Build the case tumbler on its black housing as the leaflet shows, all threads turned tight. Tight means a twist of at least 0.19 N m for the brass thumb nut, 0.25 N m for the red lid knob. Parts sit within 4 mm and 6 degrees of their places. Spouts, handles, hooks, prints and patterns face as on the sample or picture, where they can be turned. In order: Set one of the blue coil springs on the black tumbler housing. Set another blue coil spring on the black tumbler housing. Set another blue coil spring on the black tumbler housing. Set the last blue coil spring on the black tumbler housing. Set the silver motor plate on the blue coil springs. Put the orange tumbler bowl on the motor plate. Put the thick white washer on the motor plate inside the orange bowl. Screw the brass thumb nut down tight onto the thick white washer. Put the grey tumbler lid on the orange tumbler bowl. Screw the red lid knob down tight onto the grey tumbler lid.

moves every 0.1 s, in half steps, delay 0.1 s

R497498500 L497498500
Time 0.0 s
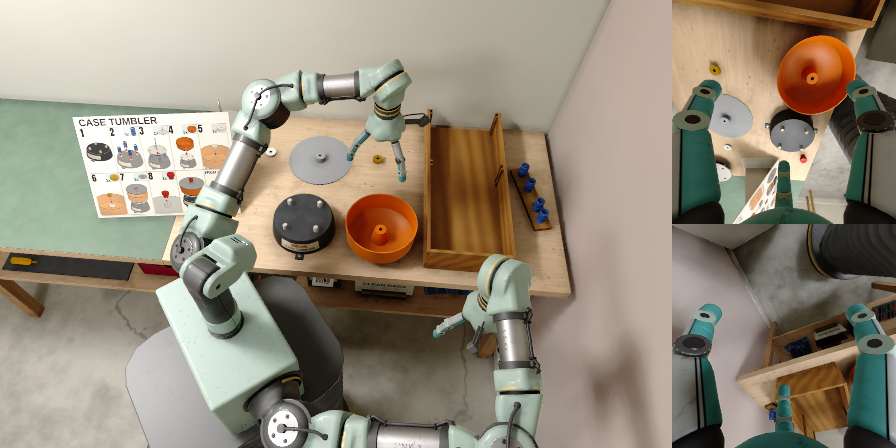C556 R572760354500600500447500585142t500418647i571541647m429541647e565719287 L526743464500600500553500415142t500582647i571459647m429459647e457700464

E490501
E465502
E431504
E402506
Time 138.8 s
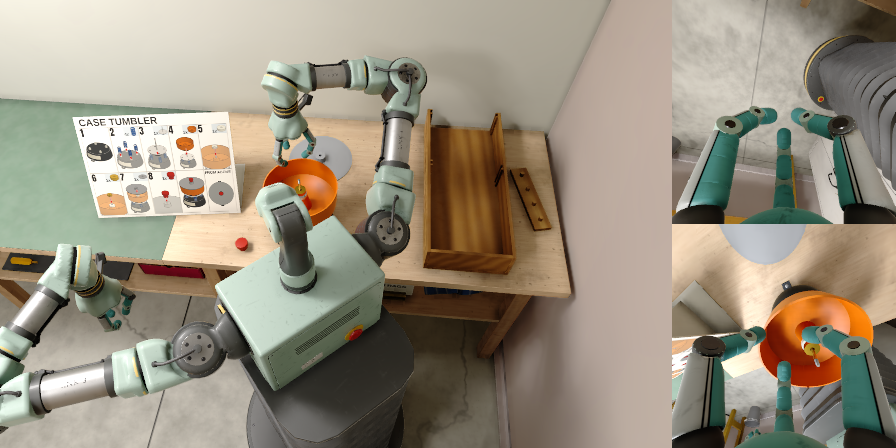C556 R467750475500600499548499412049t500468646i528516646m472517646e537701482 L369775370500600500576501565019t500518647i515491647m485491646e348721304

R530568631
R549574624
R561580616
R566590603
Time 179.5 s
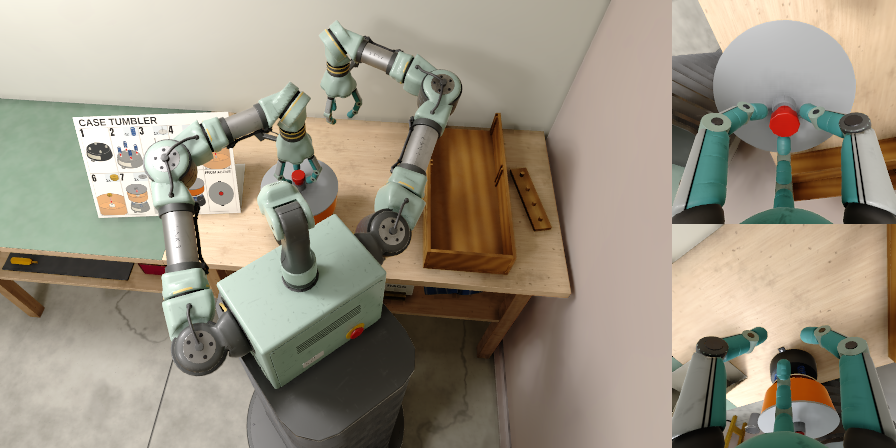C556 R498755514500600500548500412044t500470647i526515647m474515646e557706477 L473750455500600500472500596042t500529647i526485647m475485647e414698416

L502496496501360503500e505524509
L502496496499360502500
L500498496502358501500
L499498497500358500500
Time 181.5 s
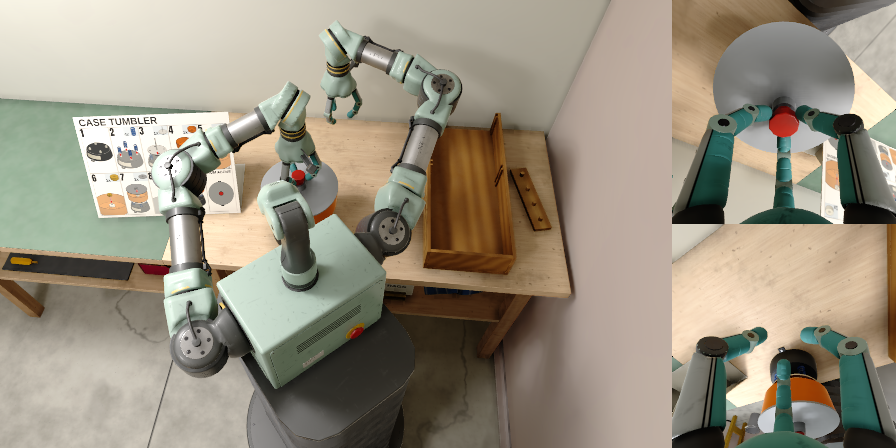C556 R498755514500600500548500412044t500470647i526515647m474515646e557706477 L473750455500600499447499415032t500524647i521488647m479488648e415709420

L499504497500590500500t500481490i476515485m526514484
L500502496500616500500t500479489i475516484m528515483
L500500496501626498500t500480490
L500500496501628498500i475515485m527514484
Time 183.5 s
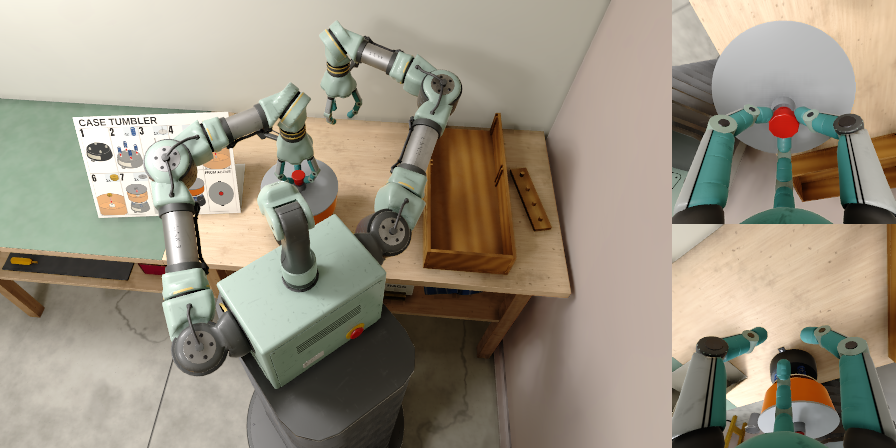C556 R498755514500600500548500412044t500470647i526515647m474515646e557707477 L473751455500600500501500600029t500522646i519488646m480489646e414697416

L501500494500636500500i477516486m528512484
L501500494500636500500e504496500
L501500494500638500500i479518486m530509484
L501500494498630499500
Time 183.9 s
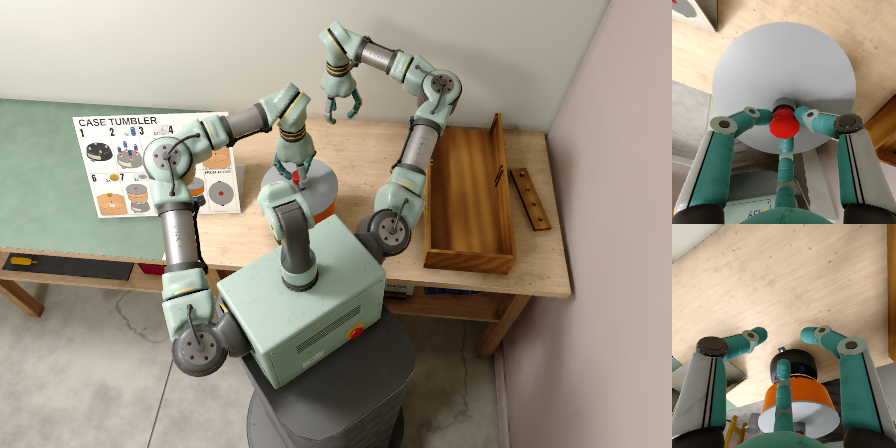C556 R498755514500600500548500412044t500470647i526515647m474515646e557706477 L473751455500600500573500568029t500522646i516486645m478492646e415694415

L501500494498592499500i483521487m533506484
L501500492500550500500i485523487m534504484
R500496496 Lt499481491i487525487m536502483
Lt499481491m537501483
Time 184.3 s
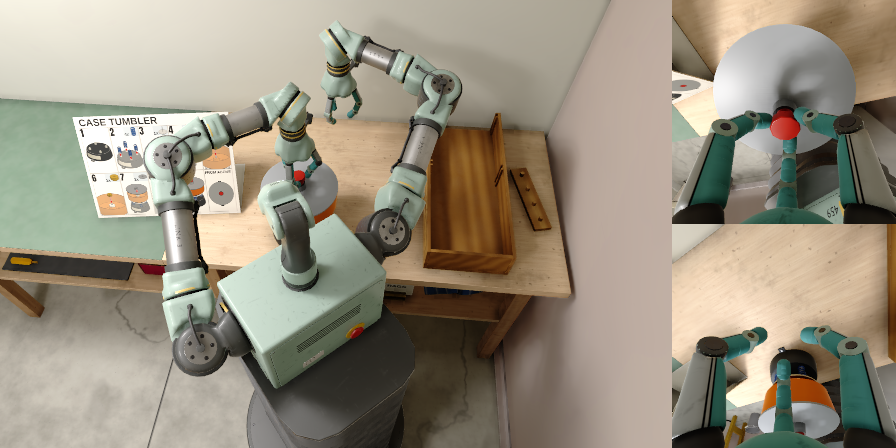C556 R498755514500600500548500412044t500470647i526515647m474515646e558706477 L473751455500600499599500516029t500522645i513484645m475494646e415693414

Lt499481491i488526487m537500483
Lt499485493i488519490m530503487
L500500491500502500500t500495498i496506498m510502497
Lt500501500i500499500m499501500
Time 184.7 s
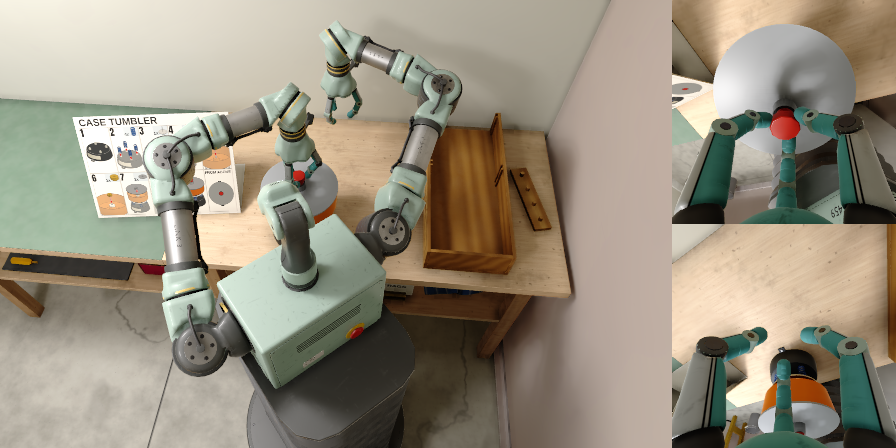C556 R498755514500600500548500412044t500470647i526515647m474515646e558706477 L473751455500600500599500515029t500522645i514485645m476494646e415693414

L500500491500500500500t500502500i501499500m498499500
L501498492t500503500i503499500m498498500
L501486492t500504500i504499500m497497500
L497472492500502500500t500508500i510498500m497494500
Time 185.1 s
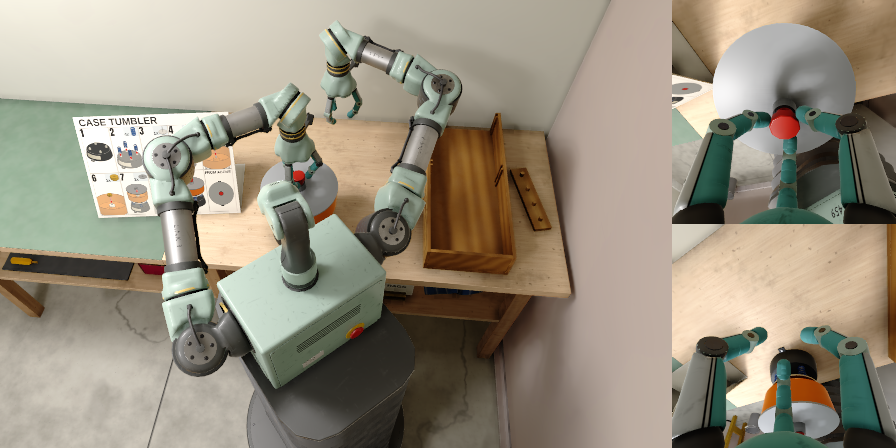C556 R498755514500600500548500412044t500470647i526515647m474515646e558706477 L473751455500600500599500515034t500525646i515482646m473494646e415693414

L484456482t500506500i511499500m499493500
L466448468500502500500t500504501i509501501
L443448447i505502501m501496500
L420454428
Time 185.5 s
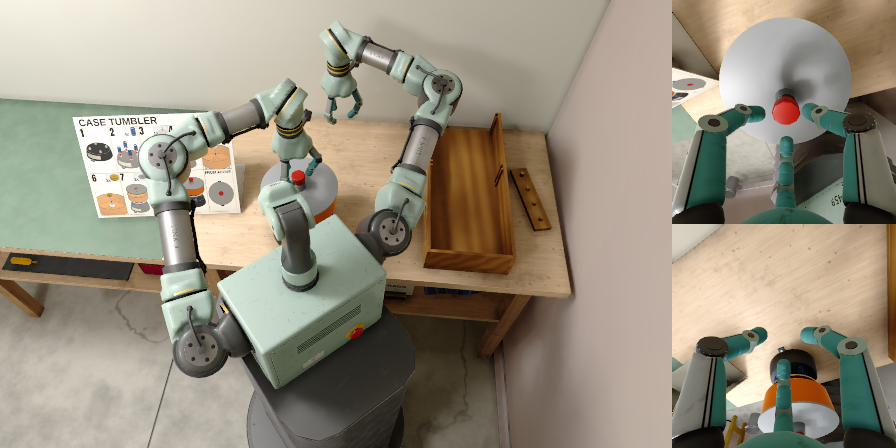C556 R498755514500600500548500412044t500470647i526515647m474515646e558706477 L471745452500600500599500514047t500532646i526482646m471487646e413689412

L403462412m501498500
L395468402i500501500e386488435
L399474406
L412478418
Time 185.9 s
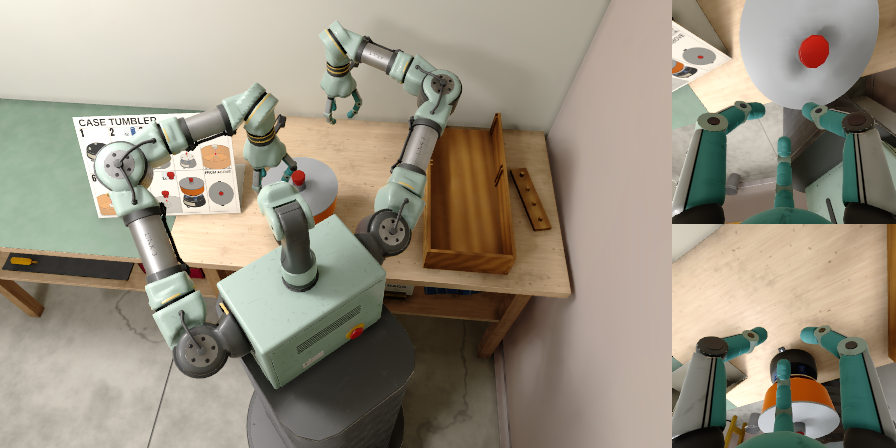C556 R498755514500600500548500412044t500470647i526515647m474515646e557706477 L455738439500600500599500514048t500532647i528483647m472484646e395684402

L434484436
L455486454
L476492474
hold
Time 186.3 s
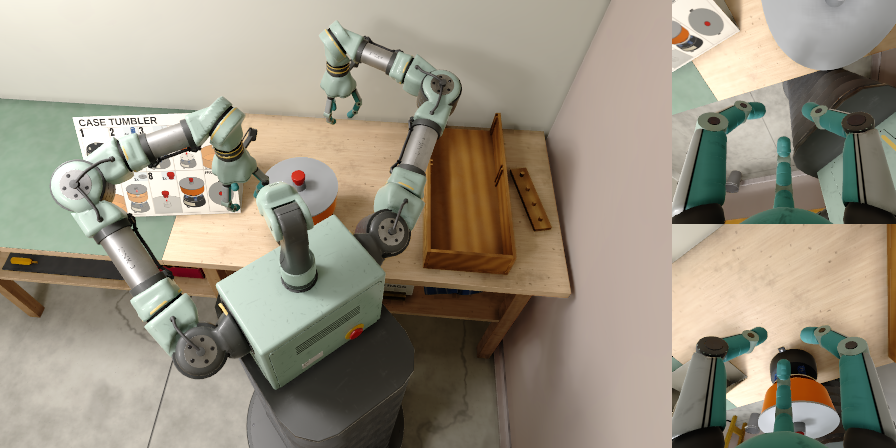C556 R498755514500600500548500412044t500470647i526515647m474515646e558707477 L442735427500600500599500514048t500532647i528484647m472484646e382684392

L498498495
hold
hold
hold
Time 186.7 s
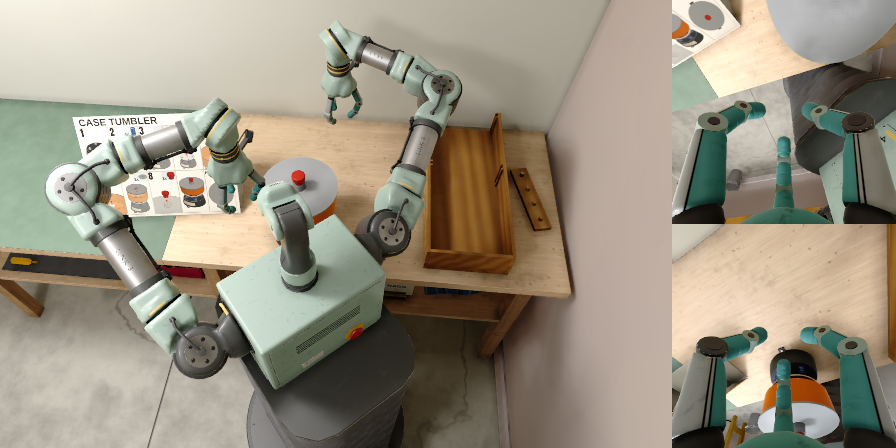C556 R498755514500600500548500412044t500470647i526515647m474515646e558707477 L441735426500600500599500514048t500532647i528484647m472484646e381683390

hold
hold
hold
hold
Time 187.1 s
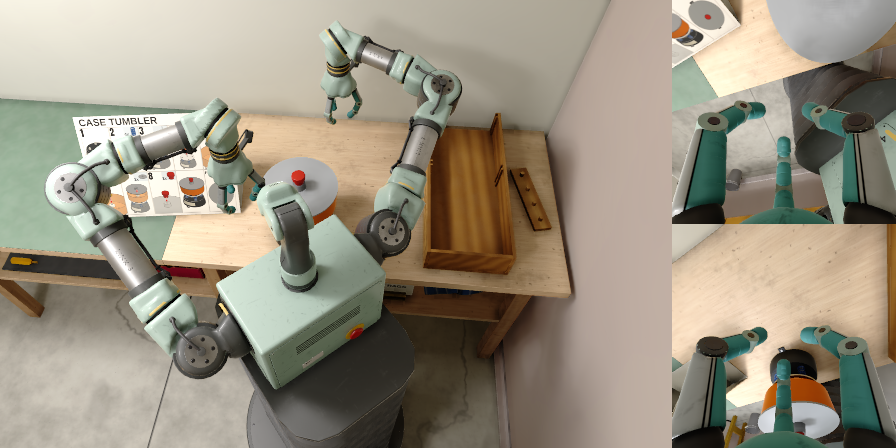C556 R498755514500600500548500412044t500470647i526515647m474515646e558707477 L441735426500600500599500514048t500532647i528484647m472484646e381683390

done
